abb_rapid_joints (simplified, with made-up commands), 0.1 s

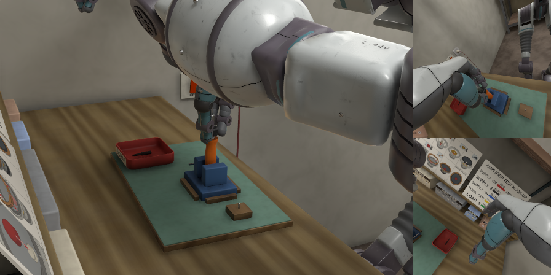R joints 55 136 -24 132 107 -31 29, 535 -450 315, 0 0 -100, 100 0 0, 119, tips 21 -14 152, 30 130 154, 6 130 155. L joints 117 13 -84 105 113 -74 -56, 491 -203 127, -1 0 -100, 81 59 0, 17, tips 22 -40 153, 34 -77 155, 9 -77 154. Torso joints 291. Camera 963 510 451, -51 -78 -37, -84 54 2
T_ROB_R: MoveAbsJ [55.1,135.6,-23.6,131.7,106.9,-30.9,29.3], v10, fine, tool0;
T_ROB_R: g_MoveTo 119.0;
T_ROB_R: Set_thumb [21.3,-13.5,151.9];
T_ROB_R: Set_index [30.0,129.6,153.6];
T_ROB_R: Set_middle [5.7,130.2,154.5];
T_ROB_L: MoveAbsJ [116.9,13.3,-84.3,104.6,113.1,-73.9,-56.2], v10, fine, tool0;
T_ROB_L: g_MoveTo 16.5;
T_ROB_L: Set_thumb [21.8,-40.2,153.1];
T_ROB_L: Set_index [34.4,-77.0,154.6];
T_ROB_L: Set_middle [9.0,-77.2,154.4];
Set_torso [291.4];

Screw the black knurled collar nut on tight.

T_ROB_R: MoveAbsJ [55.2,135.7,-23.6,131.7,106.9,-30.9,29.3], v20, fine, tool0;
T_ROB_L: MoveAbsJ [118.7,18.0,-86.4,111.7,104.0,-62.0,-33.3], v300, fine, tool0;
T_ROB_L: g_MoveTo 24.0;
T_ROB_L: Set_thumb [21.8,-35.1,153.1];
T_ROB_L: Set_index [34.4,-81.5,154.6];
T_ROB_L: Set_middle [9.0,-82.1,154.4];
